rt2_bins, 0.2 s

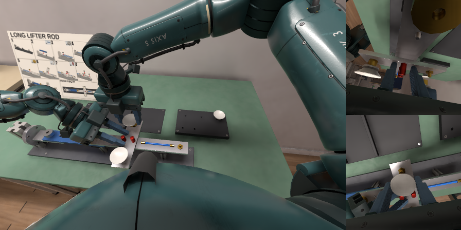R 384 75 153, 0 0 -100, -28 -96 0, 47. L 344 105 119, -19 -69 -70, 96 -27 0, 28. Base. Head -10 50. Camera 104 -14 486, 63 -11 -77, -17 -98 0

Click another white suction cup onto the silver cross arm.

0 132 127 128 128 128 128 170 128 128 128 128 128 128 191 128 128 128 128 128
